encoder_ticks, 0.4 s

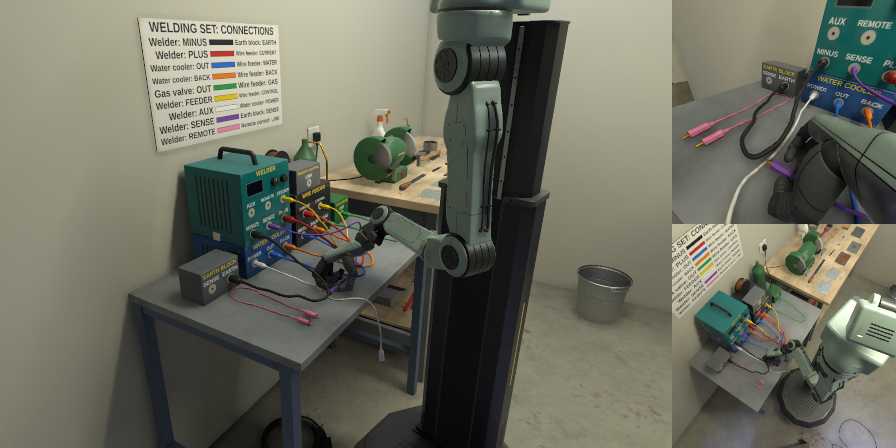R joints 111 -13 104 43 -80 -39, 136 -332 802, 41 17 -90, 39 -92 0, 14, tips 22 33 129, 23 79 131, 8 52 89, -13 49 80. Torso joints 724. Base. Camera 1004 469 1480, -69 -63 -37, -67 74 0
3309,1897,3230,2538,1143,1603,14,22,33,129,23,79,131,8,52,89,-13,49,80,724,0,0,2048

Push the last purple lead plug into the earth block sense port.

3310,1895,3224,2538,1152,1602,14,22,33,129,23,80,130,8,52,89,-13,49,79,724,0,0,2048
